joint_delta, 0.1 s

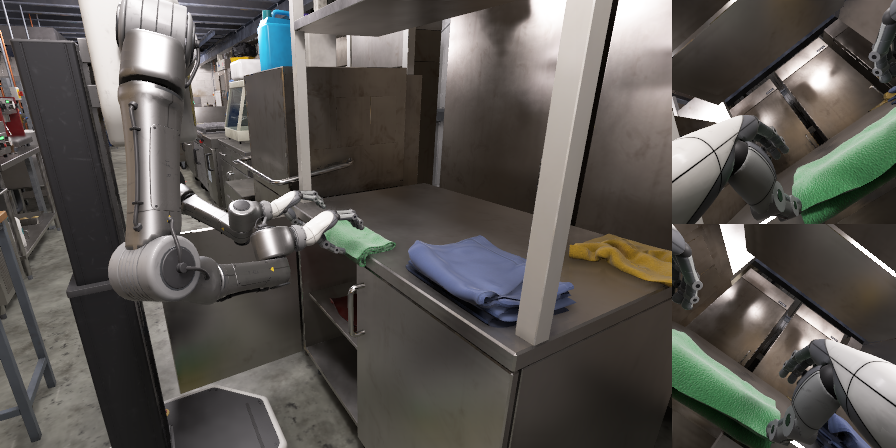R joints -13 25 -40 97 -105 -39 122, 472 -139 913, 80 4 -60, 59 3 80, 63, tips 12 11 134, 25 90 135, 6 90 135, -11 91 131. L joints -5 23 -54 94 -94 -55 113, 472 86 912, 80 0 -60, -60 -1 -80, 63, tips 12 -11 134, 25 -91 136, 7 -91 135, -11 -91 132. Torso joints 892. Base. Camera 19 -988 1280, 42 85 -32, 89 -45 -2

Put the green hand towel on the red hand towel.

R478498502516493504494501t500500500i500500500m500500500r500500500 L484501495516500497486501t500501500i500499500m500500500r500500500 B500500500
